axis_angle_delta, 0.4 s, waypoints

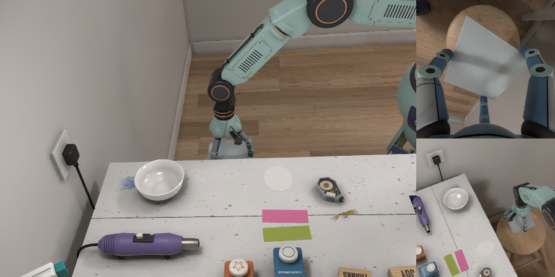R 418 -430 618, 0 0 -100, 66 -75 0, 136, tips 0 -72 149, 68 35 148, -71 35 147. Camera 1051 315 1512, -46 -61 -65, -74 66 -9

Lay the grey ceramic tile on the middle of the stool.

position: -1.1 -1.3 -9.1; gripper: 12.1; thumb: 0.0 1.4 0.2; index: -4.3 -1.1 0.3; middle: 4.3 -1.1 0.4
